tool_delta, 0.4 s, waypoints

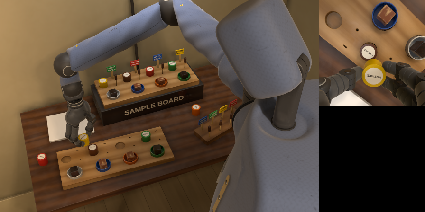R -352 1188 1162, 1 100 0, -58 0 -82, 30, tips 0 -26 177, 15 27 178, -15 27 178. Base. Camera 1298, -2 66 75, 100 4 0

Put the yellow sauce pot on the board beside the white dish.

R470562507500499536485t500505499i500495499m500497499 B500500500
